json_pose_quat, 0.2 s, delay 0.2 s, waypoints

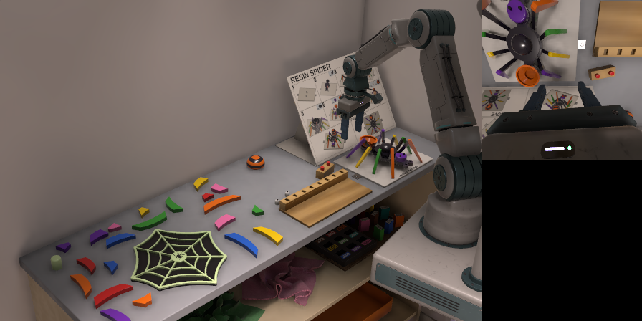R 519 -276 112, 0 0 -100, 9 100 0, 64. Base. Camera -399 1454 1108, 54 -68 -50, -78 -62 0
{"arm": {"position": [0.519, -0.276, 0.112], "rotation": [0.001, -0.045, -0.999, 0.000], "gripper": 0.064}, "base": [0.000, 0.000, 0.000]}

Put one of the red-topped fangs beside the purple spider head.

{"arm": {"position": [0.537, -0.189, 0.106], "rotation": [0.003, -0.039, -0.999, 0.000]}}
